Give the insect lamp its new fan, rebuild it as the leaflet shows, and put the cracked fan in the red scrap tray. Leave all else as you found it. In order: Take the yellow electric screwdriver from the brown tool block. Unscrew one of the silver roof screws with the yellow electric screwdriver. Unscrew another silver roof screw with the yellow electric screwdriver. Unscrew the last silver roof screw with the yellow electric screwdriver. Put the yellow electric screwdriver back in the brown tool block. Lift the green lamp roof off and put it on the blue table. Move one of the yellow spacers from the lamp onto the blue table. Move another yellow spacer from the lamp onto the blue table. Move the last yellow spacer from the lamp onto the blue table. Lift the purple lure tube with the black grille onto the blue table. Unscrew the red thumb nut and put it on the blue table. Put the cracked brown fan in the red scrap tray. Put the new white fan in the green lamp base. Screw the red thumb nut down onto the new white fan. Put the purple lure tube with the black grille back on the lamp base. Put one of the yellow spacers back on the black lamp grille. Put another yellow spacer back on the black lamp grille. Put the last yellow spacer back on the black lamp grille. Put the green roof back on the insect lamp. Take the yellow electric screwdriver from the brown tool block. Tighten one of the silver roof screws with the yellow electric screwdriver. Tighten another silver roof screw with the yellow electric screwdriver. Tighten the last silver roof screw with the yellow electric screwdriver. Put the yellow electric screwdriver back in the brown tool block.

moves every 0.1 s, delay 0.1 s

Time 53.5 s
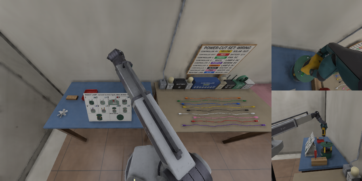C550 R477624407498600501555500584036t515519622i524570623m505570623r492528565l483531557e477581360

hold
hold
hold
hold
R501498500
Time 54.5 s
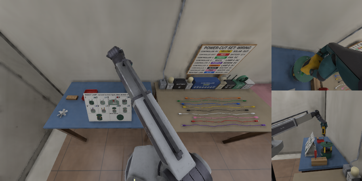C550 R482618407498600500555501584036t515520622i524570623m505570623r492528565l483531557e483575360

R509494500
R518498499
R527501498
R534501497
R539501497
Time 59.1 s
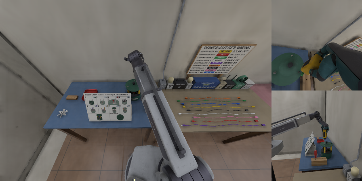C550 R507625405497600501555501584036t516519622i524570623m505569622r492528565l483531557e504582357

hold
hold
R501510501
R501509501
hold
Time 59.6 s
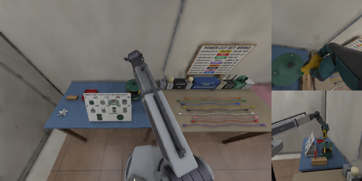C550 R507625405497600501555501584036t516519622i524570623m505570622r492528565l483531557e504582357

hold
hold
hold
R501508500
R501505500
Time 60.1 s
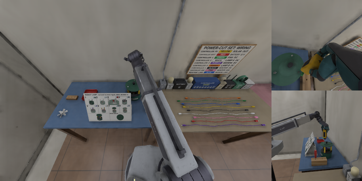C550 R507625405497600501555501584036t516519622i524570623m505570622r492528565l483531557e504582357

R501502500
hold
R501502500
hold
hold
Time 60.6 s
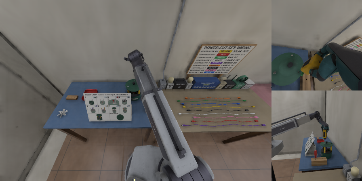C550 R507624404497600501555501584036t516519622i524570623m505570622r492528565l483531557e504581356

hold
hold
hold
hold
hold
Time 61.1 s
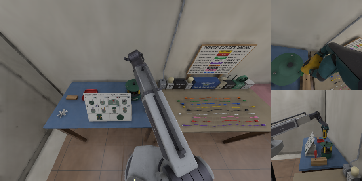C550 R507624404497600501555501584036t516519622i524570623m505570622r492528565l483531557e504581356

hold
hold
hold
hold
hold
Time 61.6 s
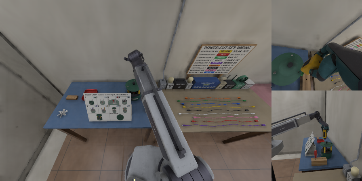C550 R507624404497600501555501584036t516519622i524570623m505570622r492528565l483531557e504581356

hold
hold
hold
hold
hold
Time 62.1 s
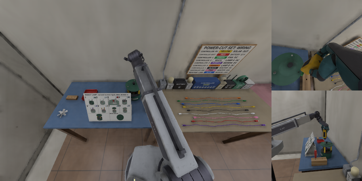C550 R507624404497600501555501584036t516519622i524570623m505570622r492528565l483531557e504581356

hold
hold
hold
R500498500
R500494500
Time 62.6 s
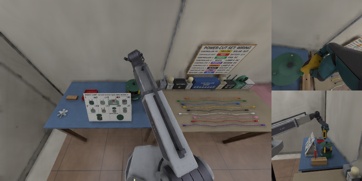C550 R507624404497600500555501584036t516519622i524570623m505570622r492528565l483531557e504581356

R501489500
R501487500
R501488500
R502490500500501500500
R510494497500505500500
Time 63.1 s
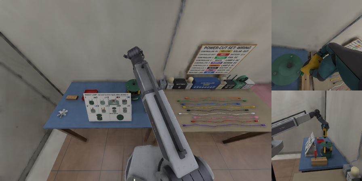C550 R512618404497600500555501584036t516519622i524570623m505570622r492528565l483531557e509576356

R518499492500509500500
R525502488500513500500
R529503486500516500500
R530505487500518500500
R528508488500518500500
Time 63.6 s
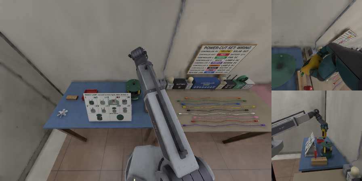C550 R523618399497600501572501570036t516519622i524570623m505570622r492528564l483531557e514576354

R525511489499518499500
R522514490499518499500
R520518491500517499500
R518524492500516500500
R514533494500516500500
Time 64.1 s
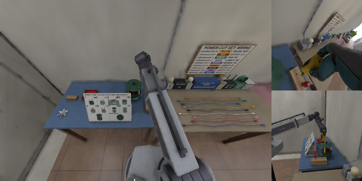C550 R536626393498600502590501543036t516519622i524570623m505570622r492528564l483531557e519582353

R510541496499517500500
R506543498499516499500
R503539499500513499500
R501530500500508500500
R500520500500504501500
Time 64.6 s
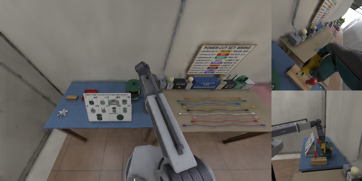C550 R539647391499600502599500517036t516519622i524570623m505570622r492528564l483531557e519599358

R500509500
R501502500
hold
hold
R500506499
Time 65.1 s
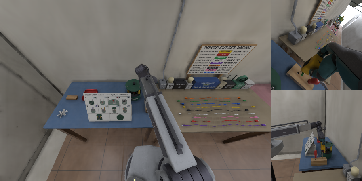C550 R539651392499600503599501515036t516519622i524570623m505570622r492528564l483531557e519604358

R500512499
R501514499
R501512499
R501507500
hold
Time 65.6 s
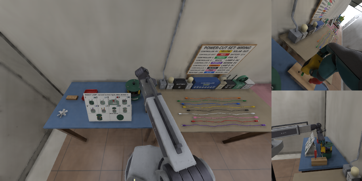C550 R539657391499600502599501515036t516519622i524570623m505570622r492528564l483531557e519609358

hold
hold
R501508500
R501518500
R501524499
R501524499
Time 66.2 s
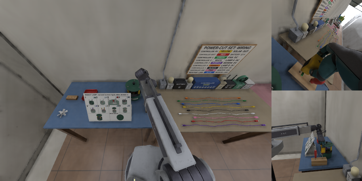C550 R539661391499600502599501515036t516519622i524570623m505570622r492528564l483531557e519612358

R501522500
R502517500
R501509500
R501503500t503533489i498483496m500484494
Rt501512497i499494499m500494498r500500499
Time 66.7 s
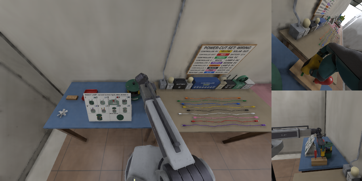C550 R539671391499600503599501515036t516519622i524570623m505570622r492528564l483531557e519621358

Rt500499500i500501500m500501500r500500501l500500501
Rr499500500l499500500
Ri500501500m500501500r500500499l500500499
Rt500500499i500501500r500500499l501500500
Rt500498500i500503500m500503500l501500500
Rt500496500i500507500m500507500r500500503l500500502
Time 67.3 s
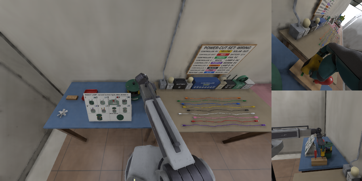C550 R539672391499600503599501515042t516516622i524573623m506573623r492528565l483531556e519621358

Rt499495500i500509500m500510500r500499505l500500508
Rt499494500i500509500m500511500r499502508l500500506
Rt499493500i500509500m501511500r499501506l499501509
Rt500492500i500510499m501511500
Rt500493500i500508499r500501503
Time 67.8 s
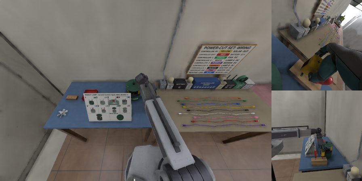C550 R539672391499600503599501515064t515508622i524586623m506587623r491529573l482531565e519621358

Rt500496500m500503500r500501503l500501502
Rl500501502
Rr500501502l500501502
hold
Rr500501501
Rl501500502
R501499500
R501492500
R500484500
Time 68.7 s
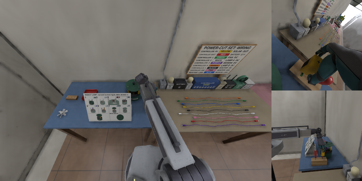C550 R539671391499600503599501515075t515503622i524592622m506592623r491531578l482532570e519621358

R500477500
R501474500
R501477500
R501484501
R501492501
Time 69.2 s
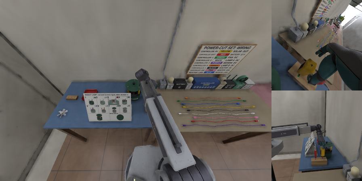C550 R539659391499600503599501515075t515503622i524592622m506592623r491531579l482532571e519610358

R501498500
hold
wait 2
Rt500499500i499502499m500496500
Rt500495500i496506498m499483498
Rt500491500i494509497m499457482
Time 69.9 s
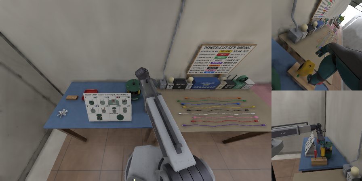C550 R539658391499600503599501515074t515501622i522595621m506586623r491531579l482532571e519609358

Rt500489500i494509497m500452468
Ri498506498m499467471
Ri498503499m500486482
Ri498501500m501495492
hold
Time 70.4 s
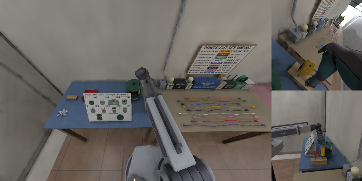C550 R539658391499600503599501515066t515490622i517604619m506538590r491531579l482532571e519609358

R499500501t500502500i499498501
R492500505500497500500t500505500i499495502m500500499
R484499509500493500500t500508500i499492502
R474499515499489500500t500510500i499491503
R465498519499485500500t500510499i500491501
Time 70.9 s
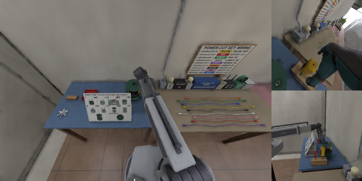C550 R534657394499600502598501522055t515497622i515597620m506536587r491531579l482532571e516609359

R460498522500483500500t500510493i500491496
R460497522500483500500t500511487i500491490
R460497522500483500500t501509487i501491486
R459498522500483500500i502491488
R462498520500484500500t501506495i501496493
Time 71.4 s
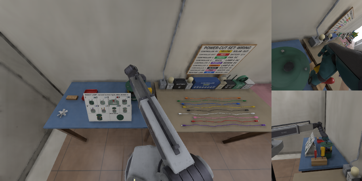C550 R511656406500600500585500553029t516514608i516580608m506536587r491531579l482532571e498608365

R466498518500486500500t501506497i501496497
R475498514500489500500t500503499i500498499m500500499r500500499
R485499509500493500500t500510498i501489497m500499496r500499496l501499497
R494500504t500501500i500499500m500501500r500500499l500500501
R499500501t500499500m500500501l500500501
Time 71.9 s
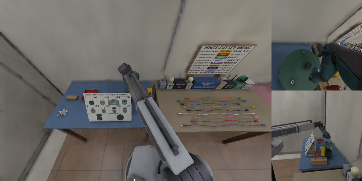C550 R499655413501600500575500566015t516524605i517572604m506536585r492531577l482532569e490607369

Rl500501502
Rm500500501
R501502500
R502510500
R502519500500499501500
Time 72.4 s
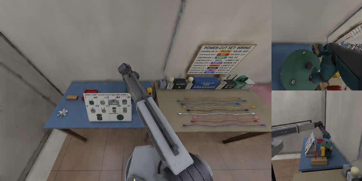C550 R499656413500600500575500566021t516520606i517576605m506536587r491532578l482532570e490607369

R502526500
R501527500
R501524501
R501518500
R501510500
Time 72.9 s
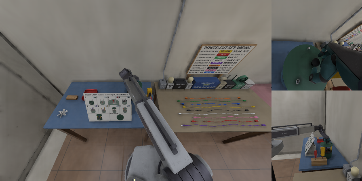C550 R499669413500600500574500567021t516520606i517576605m506536587r491532578l482532570e491619369

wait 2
Rt500501499i500498500
Rt501504498i501495500
hold
Rt501505499i501495500
Rt500505500i500495500
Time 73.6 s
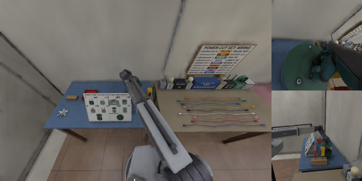C550 R499670413500600500574500567015t517524604i518571605m506536587r491532578l482532570e491620369

Rt500504500i500495500
Ri500495500
Rt500498500i500499500
Rt500501499i500497498m500500499r500499499l500500499
Rt500505498i501494497m500498496r500499496l501499497
Rt501508497i502492496l502499496
Rm500498496r500499496l502499496
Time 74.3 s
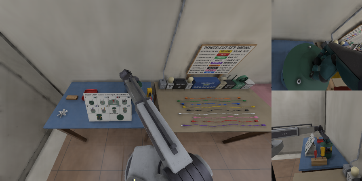C550 R499670413500600500574500567008t517527603i518566605m506535584r492531576l482532568e491620369

Rt501509498i502490496m500498496r500499496l502500496
Rm500499496r500499496l501499496
Rm500499496r500499496l501499496
Rt501508497m501499496r500499496l501499496
Rm501499496r500499496
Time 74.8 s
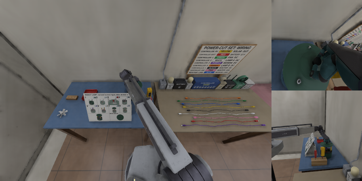C550 R499670413500600500574500567006t518528604i519565605m506533578r492529571l484530561e491619369

Rm500499496r500499496l500500498
Rt500508497i501490495m500499496r500499496
hold
R501498500m500500497r500500497l500501499
R501495500
R501493500
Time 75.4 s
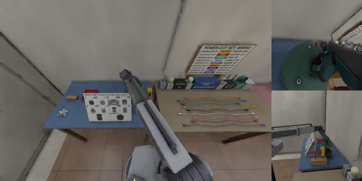C550 R499669413500600500574500567005t518529604i518566605m507532572r492528566l483530557e491619369

R501492500m500501499r500501497
R501491500
R501492500
R501495500
hold
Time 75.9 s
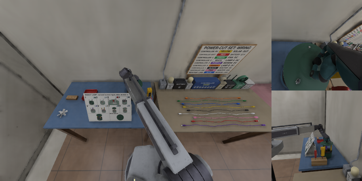C550 R499665413500600500574500567006t518529604i518565605m507533570r492529564l483531557e491616368

hold
hold
R501489500500499500500
R500476500500498500500
R496463498500496500500
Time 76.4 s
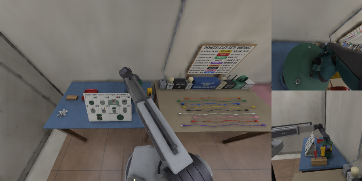C550 R499662413500600500574500568006t518529604i518565605m507533570r492529564l483531557e491614368

R489457495500493500500
R478459489500490500500
R467468483499489500500
R460480479499489500500
R455490478500489501500
